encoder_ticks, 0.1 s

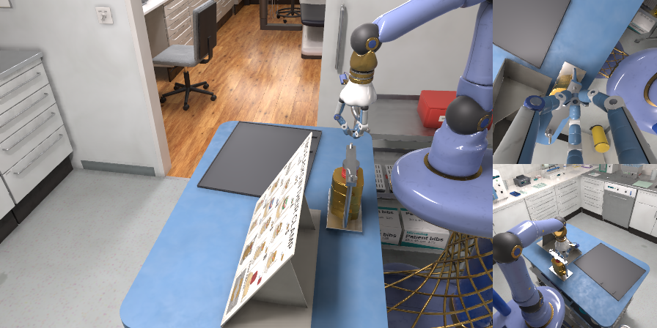R joints -36 -4 -17 120 -2 64 -157, 367 97 230, 1 -1 -100, -100 6 -1, 14, tips 0 -14 146, 13 8 146, -13 8 147. Torso joints 570. Base. Camera 438 1064 779, 19 -80 -57, -98 -21 -4
1641,2001,1853,3410,2027,2776,263,14,0,-14,146,13,8,146,-13,8,147,570,0,0,2048

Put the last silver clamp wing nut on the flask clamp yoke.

1641,2004,1853,3413,2029,2772,265,0,0,-8,144,4,6,142,-1,2,141,570,0,0,2048
